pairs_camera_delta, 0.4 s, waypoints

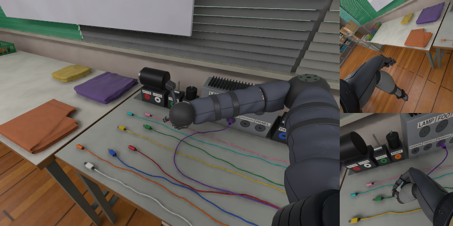R -12 31 645, -61 28 74, 74 -14 66, 0, tips 16 40 121, 18 51 121, 6 43 72, -10 40 64, -21 39 58. L -581 71 41, 0 79 62, 47 55 -69, 96, tips 15 12 123, 21 -106 124, 4 -106 125, -13 -107 122, -28 -104 102. Base. Head -28 38. Camera 1304, 0 -79 -62

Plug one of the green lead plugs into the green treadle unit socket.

R: position x=-81 y=+9 z=+45 rotation rx=+10.2 ry=-7.9 rz=-24.5 grip=+13 thumb thumb_x=-2 thumb_y=-13 thumb_z=+4 index index_x=-3 index_y=+15 index_z=+5 middle middle_x=+0 middle_y=+0 middle_z=+3 ring ring_x=+0 ring_y=+0 ring_z=+2 little little_x=+0 little_y=+0 little_z=+2 | L: position x=+0 y=+0 z=+0 | base forward=+0 left=+0 turn_left=+0.0 | head pan=+0.1 tilt=+0.0
